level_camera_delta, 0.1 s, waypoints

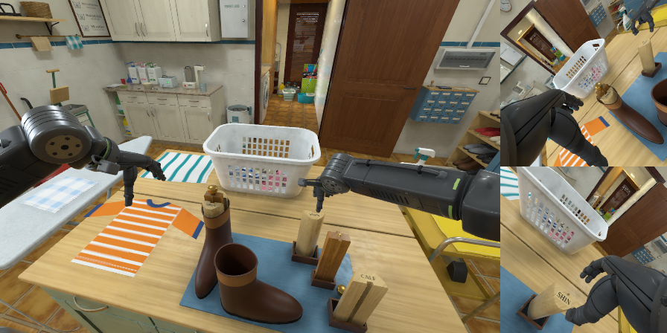R 211 435 462, 0 100 -1, 22 1 97, 54, tips 13 6 105, 20 72 105, 5 72 105, -9 34 55, -18 33 50. L -244 305 367, 0 100 0, -38 0 -92, 81, tips 13 10 103, 18 -89 104, 3 -90 105, -11 -90 102, -24 -88 86. Base. Head 23 33. Camera 739, 0 55 83, 100 0 0

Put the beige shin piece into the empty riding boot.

R500534503501500500501t500499500m500500500r500500500l501500500 L500499499500500500500 B501501500
